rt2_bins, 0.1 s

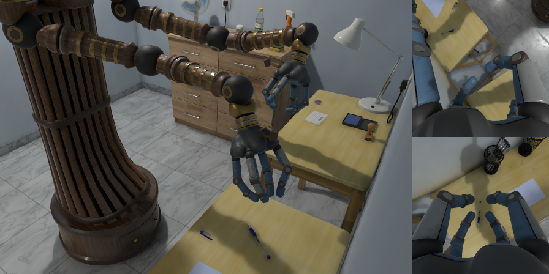R 1031 -219 213, 53 -31 -79, -84 -33 -44, 45, tips 0 -32 179, 32 0 179, 0 32 179, -32 0 179. L 901 170 249, 0 -53 -85, -100 0 0, 32, tips 0 26 163, 143 0 160, 0 -25 163, -146 0 157. Camera 1252 -838 794, -47 70 -54, 83 56 0

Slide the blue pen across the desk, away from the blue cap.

0 128 128 120 128 128 128 196 128 128 128 128 128 128 128 128 128 128 128 128 128 128 120 128 128 128 213 128 128 128 128 128 128 128 128 128 128 128 128
